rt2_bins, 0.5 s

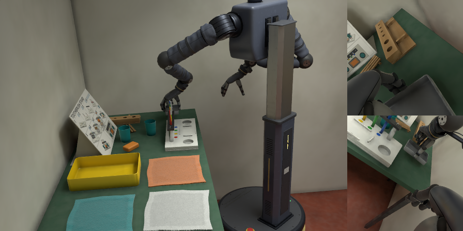R 249 -59 141, 0 0 -100, 71 70 0, 96, tips 15 -12 123, 21 106 124, 4 106 125, -13 107 122, -28 104 102. L 506 216 69, 0 0 -100, -66 -76 0, 76, tips 15 0 125, 24 -90 126, 6 -90 125, -10 -43 56, -22 -42 51. Base. Camera -1152 1571 906, 71 -59 -38, -66 -75 -7

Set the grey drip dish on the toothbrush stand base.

0 128 128 128 128 128 128 0 128 128 128 128 128 128 128 128 128 128 128 128 128 128 128 89 101 131 128 128 126 93 128 128 128 128 128 128 128 128 128 128 128 128 128 128 128 128 128 128
